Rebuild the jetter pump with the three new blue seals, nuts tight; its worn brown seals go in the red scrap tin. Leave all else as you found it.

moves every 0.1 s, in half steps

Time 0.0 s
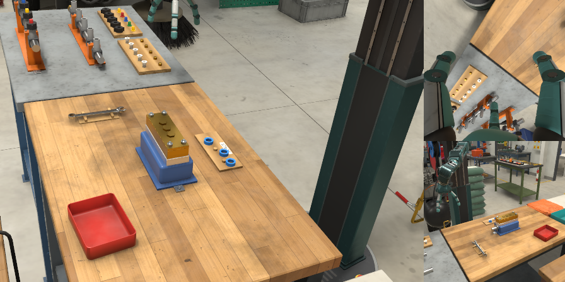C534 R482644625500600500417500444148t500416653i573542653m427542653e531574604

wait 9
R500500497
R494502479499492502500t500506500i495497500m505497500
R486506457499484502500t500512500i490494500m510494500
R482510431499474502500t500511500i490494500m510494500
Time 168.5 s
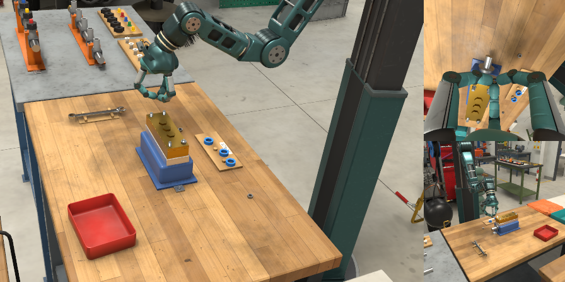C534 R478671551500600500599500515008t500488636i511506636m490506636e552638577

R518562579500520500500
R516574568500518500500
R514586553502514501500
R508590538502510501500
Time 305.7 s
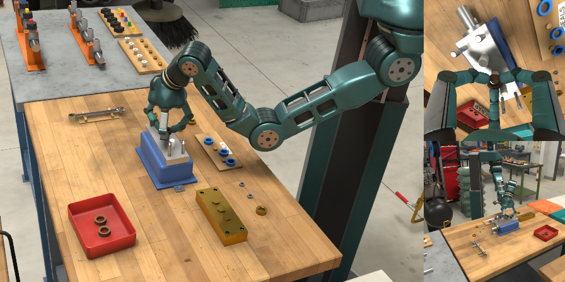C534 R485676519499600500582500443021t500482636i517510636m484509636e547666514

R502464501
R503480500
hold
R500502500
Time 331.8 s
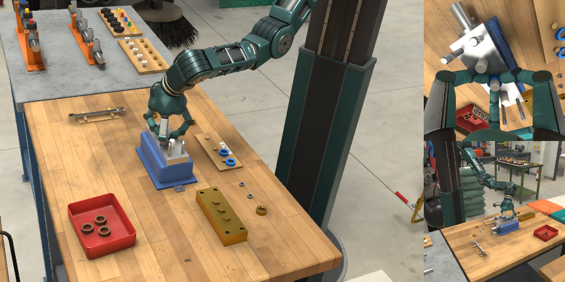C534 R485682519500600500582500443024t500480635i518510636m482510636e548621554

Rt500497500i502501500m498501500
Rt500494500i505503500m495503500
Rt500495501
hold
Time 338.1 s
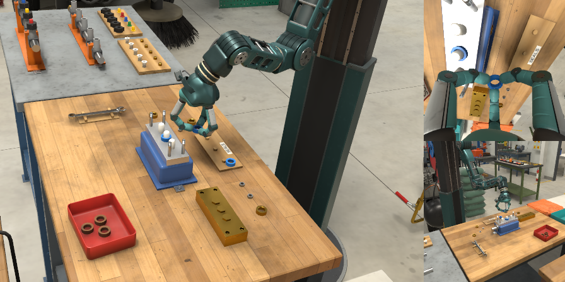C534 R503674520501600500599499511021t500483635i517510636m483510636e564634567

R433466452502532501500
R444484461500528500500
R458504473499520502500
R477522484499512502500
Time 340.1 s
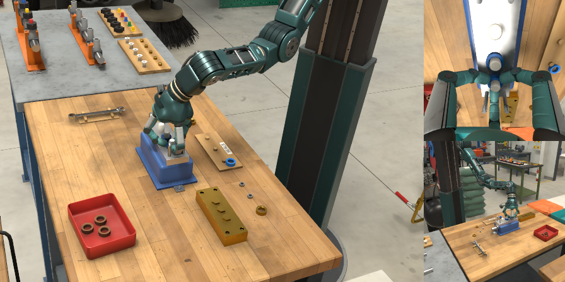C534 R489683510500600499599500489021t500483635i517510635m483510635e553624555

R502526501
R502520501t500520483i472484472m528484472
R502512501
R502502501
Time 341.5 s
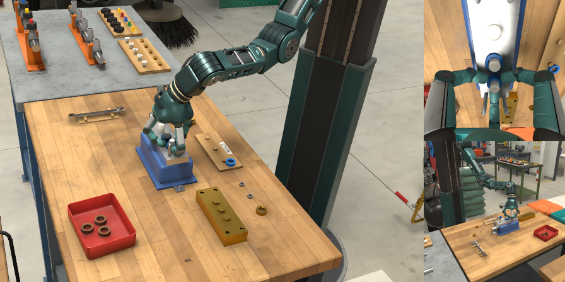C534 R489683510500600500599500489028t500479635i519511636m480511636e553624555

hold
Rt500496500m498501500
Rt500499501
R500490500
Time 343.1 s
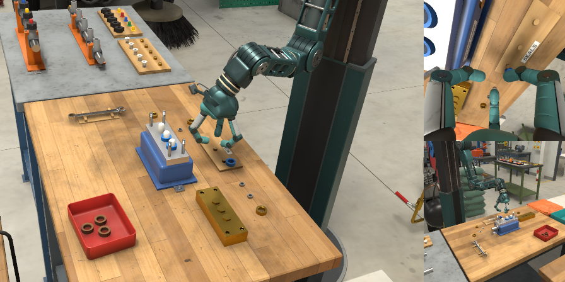C534 R519684520499600500593501536036t500474636i523513636m477513636e575639575

R564562519500470497500
R551556516498476499500
R534546512500484500500
R518530507500492500500
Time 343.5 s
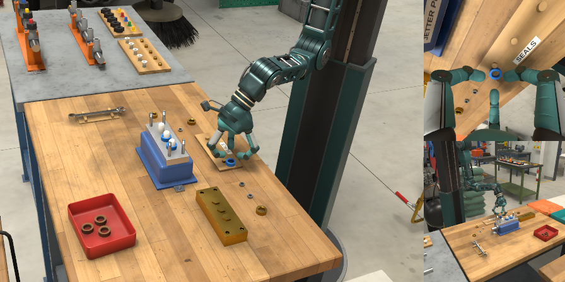C534 R529695524500600501586500551036t500474636i523513636m477513636e584641585

R507512501
hold
R498500499
hold
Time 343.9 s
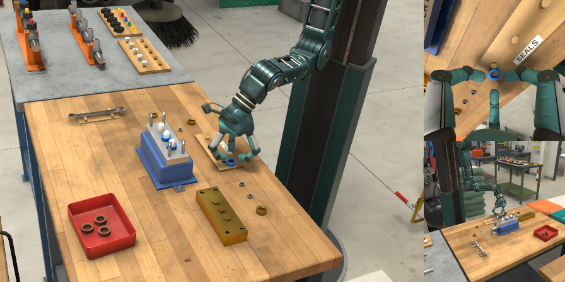C534 R529696524500600500586500551036t500474636i523513636m477513636e584641585

R500502500
R500508500
R499516502
R499524502
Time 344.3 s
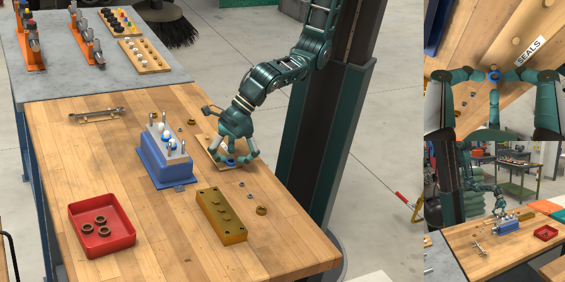C534 R529698524500600500586500551036t500474636i523513636m477513636e584641585

R500524500
R498520499
R498512499
hold
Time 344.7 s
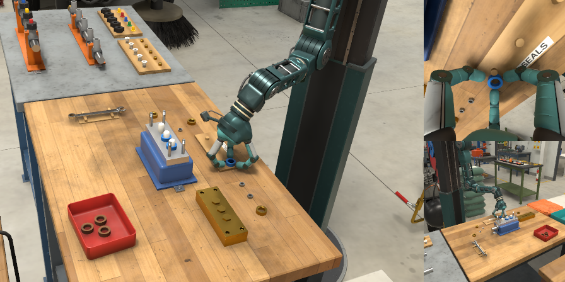C534 R529702523500600500586500551036t500474636i523513636m477513636e584641585

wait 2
Rt500506500i496498500m504498500
hold
Rm504498500
Rt500503500i496498500m504498500
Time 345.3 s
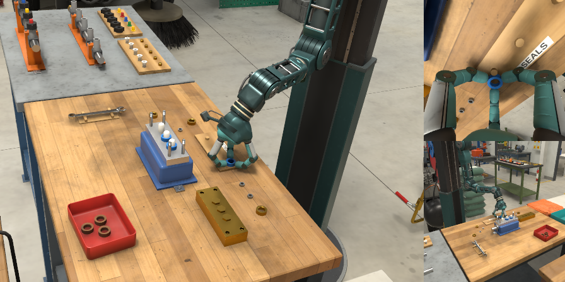C534 R529702524500600500586500551027t500479636i520511636m481511636e584641585

Rt500503500i496498500m504498500
Rt500503500i496498500m504498500
Rt500499500i499500500m501500500
Rt500504496i493496495m507496495
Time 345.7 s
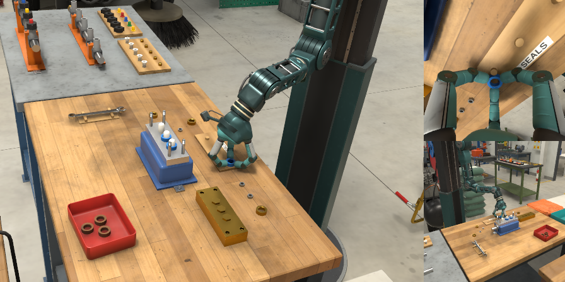C534 R529702524500600500586500551023t500481637i518510637m483510637e584641585

Rt500509493i486492490m514492490
Rt500513491i482490486m518490486
R500498500
R500492500
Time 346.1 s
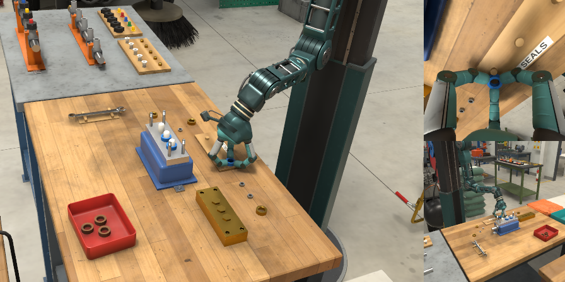C534 R529701524500600500586500551021t500482635i517510636m484509636e584641585

R500486500
R500484500
R500482500
R500478500
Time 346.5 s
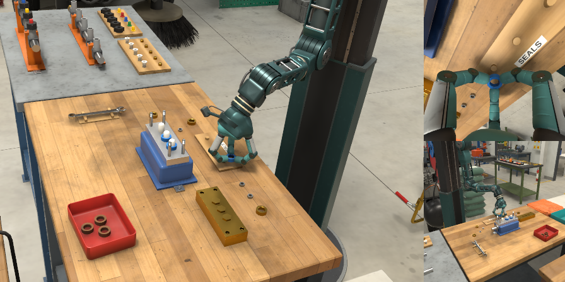C534 R529698524500600500586500551021t500482635i517510636m484509636e584641585

R500482500
R500490500
hold
R500500500
hold
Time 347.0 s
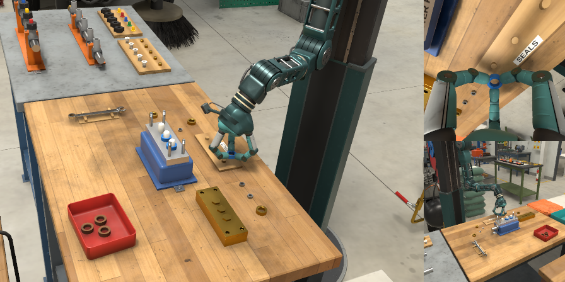C534 R529696524500600500586500551021t500482635i517510636m484509636e584641585

R494492501500504500500
R486478501500514500500
R469464503500530500500
R452456505500546500500
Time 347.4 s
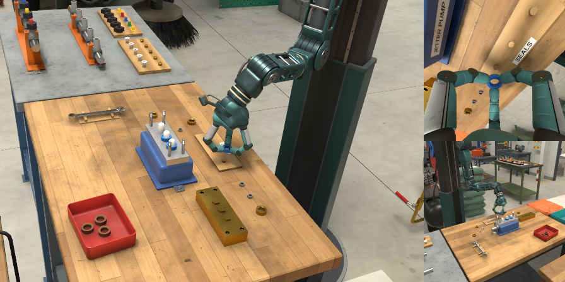C534 R524690524500600500593500536021t500482635i517510636m484509636e582641583

R442454504500558500500
R438454506500562500500
R435456506501564498500
R435458506503566500500
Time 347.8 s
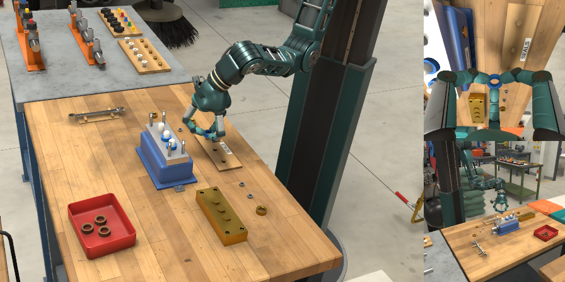C534 R511680525501600499599499489021t500482635i517510636m484509636e573638573

R437462505502564501500
R435464506502564501500
R435466506500564500500
R435470506500564500500
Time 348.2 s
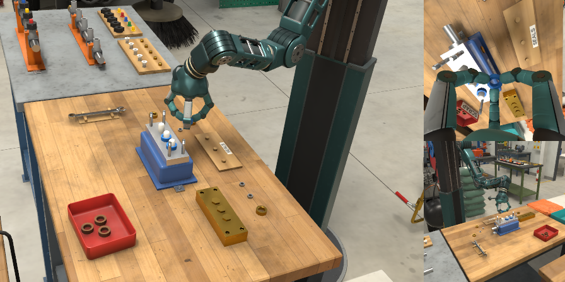C534 R496673527500600499582499443021t500482635i517510636m484509636e559631563

R438476506500564500500
R439480504502562501500
R445490504502554501500t500511493
R456504503500544500500
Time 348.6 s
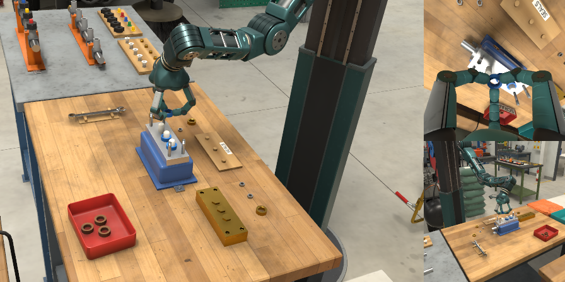C534 R484670528500600500551500414021t500482635i517510636m484509636e545619555

R472520503500530500500
R487530503500514500500
R499526502
R502512501
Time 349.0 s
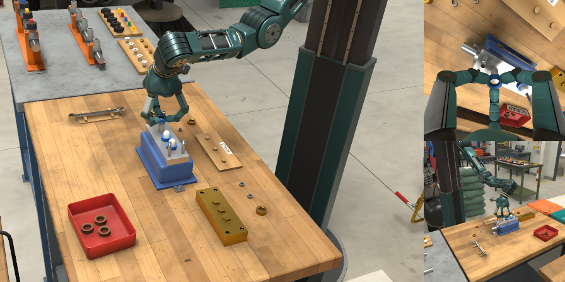C534 R481675528500600500541500409021t500482635i517510636m484509636e540614553

R503504500
hold
hold
R498504499t500517487i476486477m524486478
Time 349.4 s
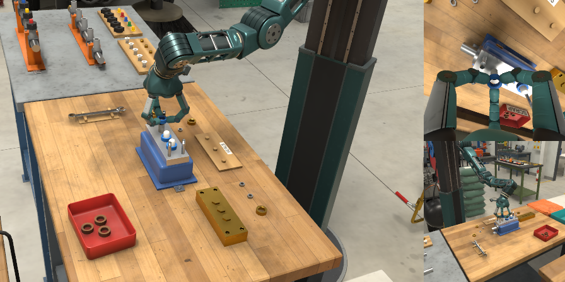C534 R481675528500600500542500409021t500482635i517510636m484509636e540615553

R498508499t500521484i473484472m527484473
R500514500i472483471m528484472
R500520500i472483471
R500524500
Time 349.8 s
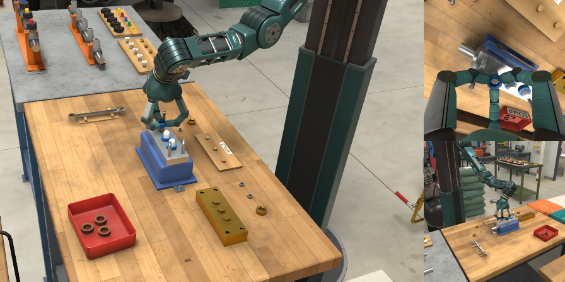C534 R481678528500600500542500409021t500482636i517510636m484509636e540614553

R500526500
R500534500
R500540500
R500538500
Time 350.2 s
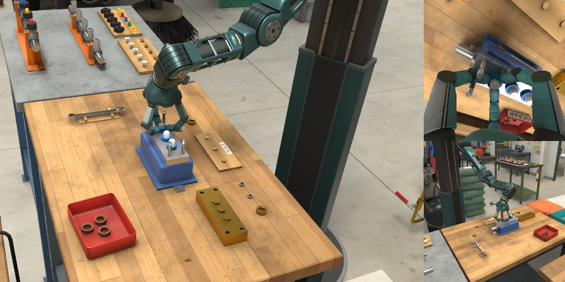C534 R481682528499600500542500409021t500482635i517510635m484509635e539613552

R501532498
Rt500521483i472484472
hold
R500512500
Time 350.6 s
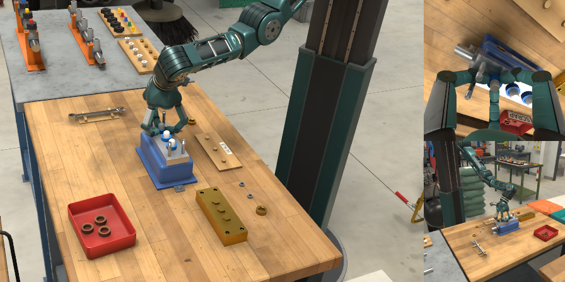C534 R481683528499600500542500409021t500482635i517510635m484509635e539612552

R500502500
R500500500
hold
hold
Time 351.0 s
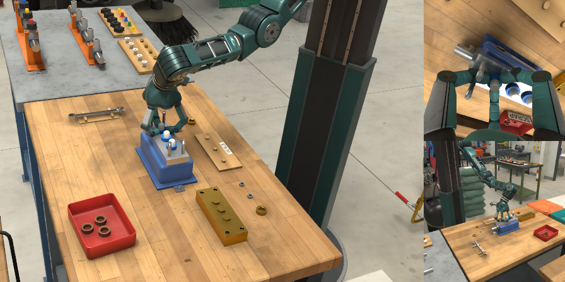C534 R481683528500600500542500409021t500482636i517510635m484509636e539613553

Rt500517487i477487480m523487480
Rt500506496i491495494m509495494
Rt500499500i500500501m501500500
Rt500498500i501500500m499500500
Rt500498500i502501500m498501500
Rt500498500i502501500m498501500
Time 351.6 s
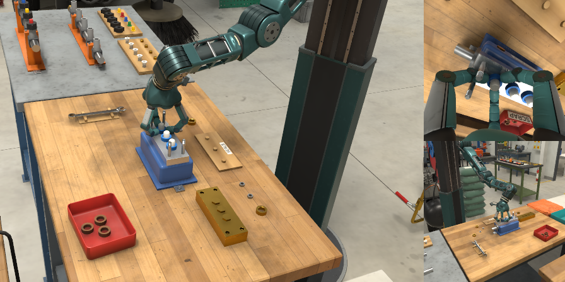C534 R481683528500600500542500409024t500480636i518510636m483510636e539613553

Rt500494500i505503500m495503500
Rm495503500
Ri503502500
hold
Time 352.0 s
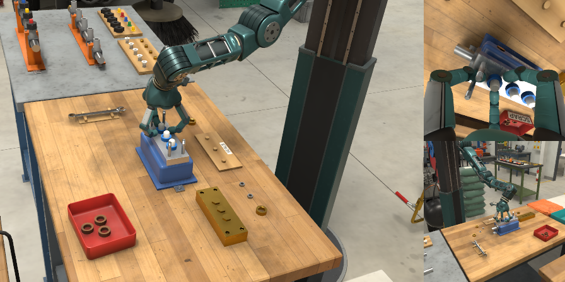C534 R481683528500600500542500409035t500474636i523513636m477513636e539613553

R501498498
R501482498t500500501
R502464501
R502454504
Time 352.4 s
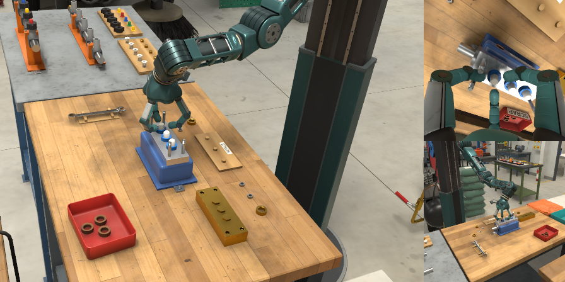C534 R481678528500600500542500409036t500474637i523513636m477513636e540614553

R504450511500502500500
R513456531500506500500
R524466556501508498500
R533482576501502498500
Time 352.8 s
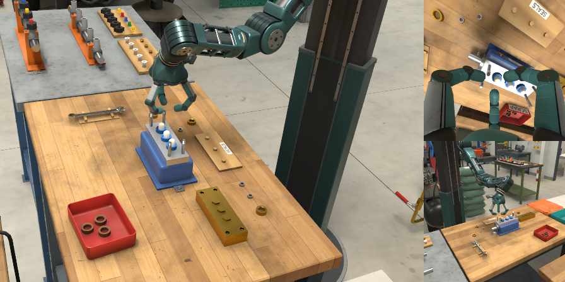C534 R485669537500600500538500408036t500474637i523513636m477513636e543620558

R538498589500496500500
R540512593500500500500
R537522590500510500500
R535534586501516498500
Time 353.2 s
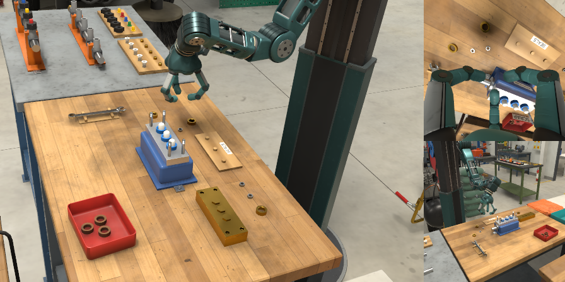C534 R493672557499600499535500406036t500474637i523513636m477513636e554631571

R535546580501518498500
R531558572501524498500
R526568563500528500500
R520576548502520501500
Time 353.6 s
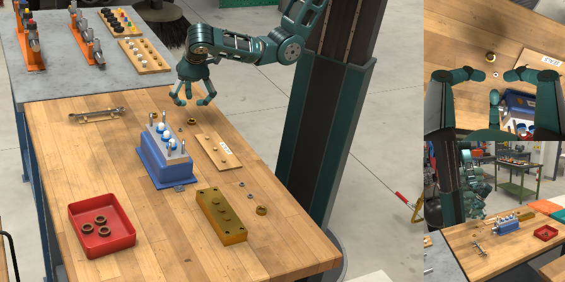C534 R500686572500600499518499402036t500474637i523513636m477513636e562636580

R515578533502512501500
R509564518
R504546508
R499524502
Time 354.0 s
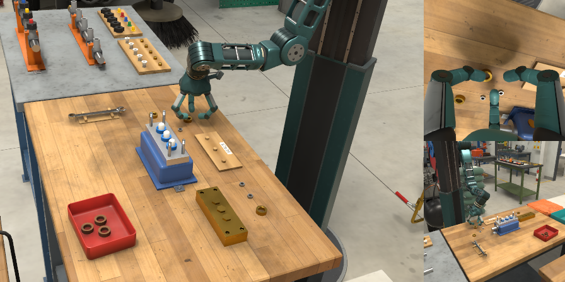C534 R501698576500600500515500401036t500474637i523513636m477513636e565638583

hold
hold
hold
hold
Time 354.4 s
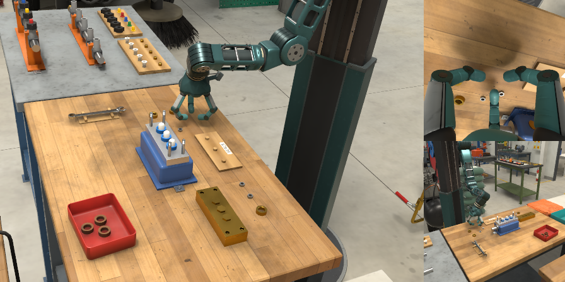C534 R501698576500600500515500401036t500474637i523513636m477513636e565638583

hold
hold
R490494510500506500500
R477486522500512500500
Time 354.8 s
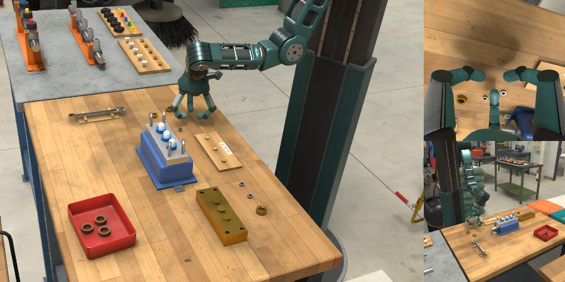C534 R500697577499600500512500401036t500474637i523513636m477513636e564637583

R458488538500518500500
R446494549501524498500
R441498555500526500500
R444504552500526500500
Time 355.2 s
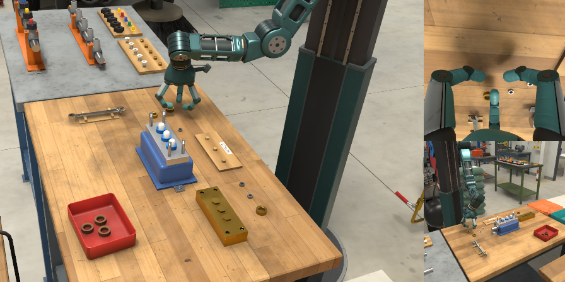C534 R488696588500600500494500400036t500474637i523513636m477513636e553633584

R458510538500520500500
R474512525500512500500
R489508514502506501500
R497502503502502501500
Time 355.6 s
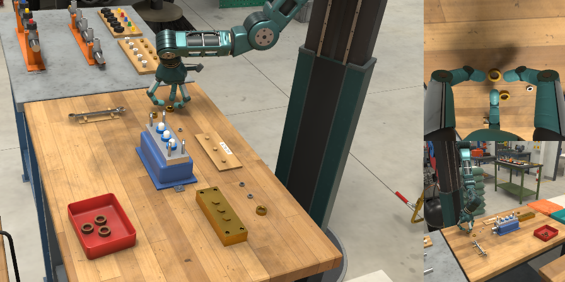C534 R483699593500600500486500401036t500474637i523513636m477513636e545629585

hold
hold
R498504499
R498512499
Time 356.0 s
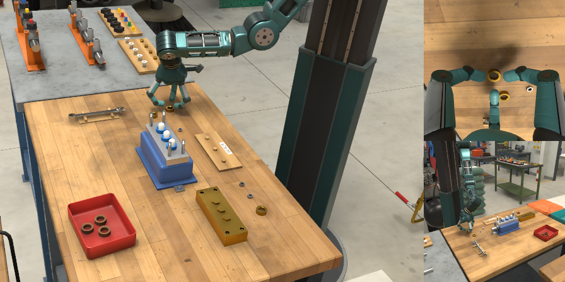C534 R483699592500600500486500401036t500474637i523513636m477513636e545629585

R500520500
R500524500
R500520500
R501514498
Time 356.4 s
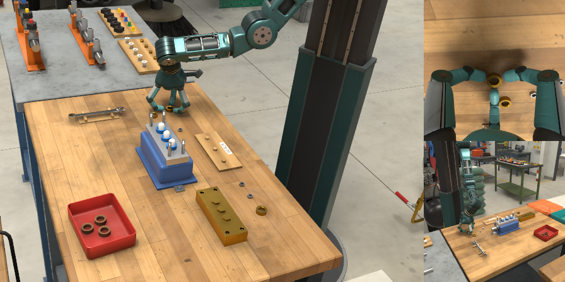C534 R483704592500600500486500401036t500474637i523513636m477513636e543628585

hold
R500502500
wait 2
Rt500505500i496498500m504498500
hold
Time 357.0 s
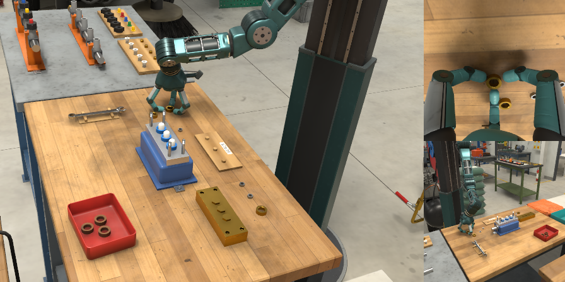C534 R483704592500600500486500401032t500477636i521512636m479512636e543628585

Ri496498500m504498500
Rt500503500i496498500m504498500
Rt500503500i496498500m504498500
Rt500503500i496498500m504498500
Rt500499499i499499499m501499499
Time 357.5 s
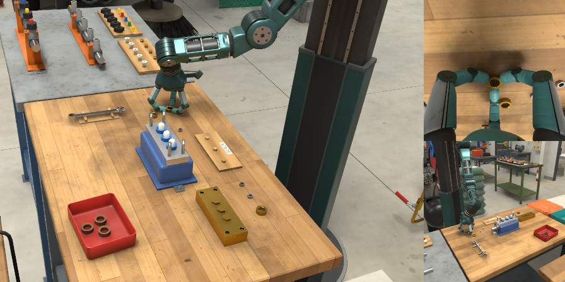C534 R483704592500600500486500401023t500480637i517510637m483510637e543628585

Rt500502498i495497497m505497497
Rt500505496i492495494m508495494
Rt500506496i491495494
R500496500t500505497
R500492500
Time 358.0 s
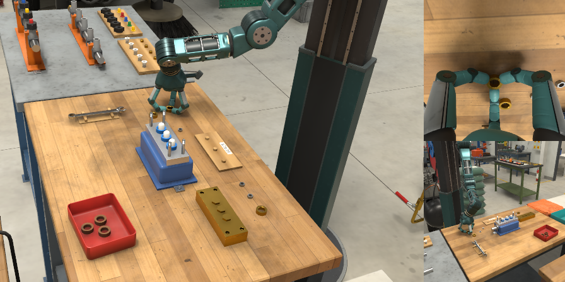C534 R483704592500600500486500401021t500481635i516509635m484509635e543628585

R500488500i492495495
R500484500
R500480500
R500476500
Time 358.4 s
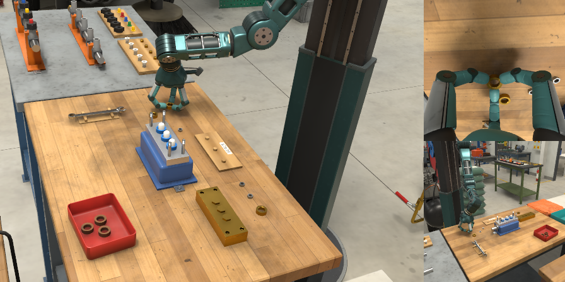C534 R483701592500600500486500401021t500481635i516509635m484509635e544628585

R501480498
hold
R500498500
hold
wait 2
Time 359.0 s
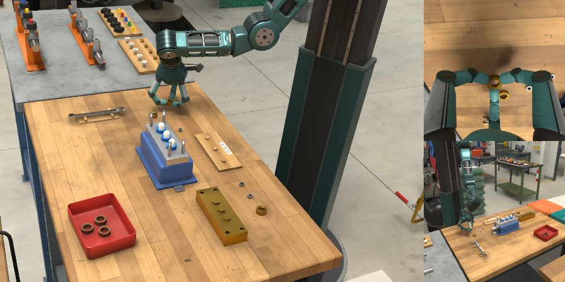C534 R483698592500600500486500401021t500481635i516509635m484509635e545629585

R500484490500496500500
R500468474500490500500
R501456454500480500500
R502450437500472500500
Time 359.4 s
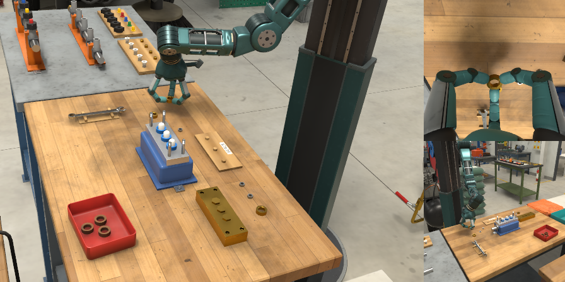C534 R483692587500600500494500400021t500481635i516509635m484509635e546630583

R504446426500468500500
R504446420500466500500
R502448416500464500500
R502450413498462499500
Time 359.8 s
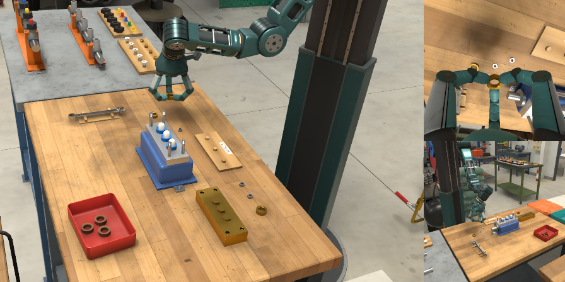C534 R484680570500600500520501402021t500481635i516509635m484509635e549630576

R502454413498462499500
R503458412500462500500
R503458412500462500500
R501462410498460499500
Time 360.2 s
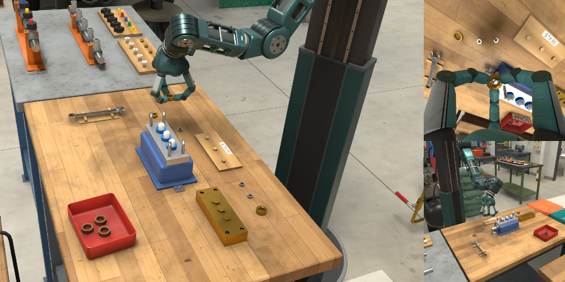C534 R484671550500600501547501412021t500481635i516509635m484509635e548627567

R501468408498460499500
R504474407500460500500
R504484407499460502500
R503500414497462500500t500504498i492494494m507495495
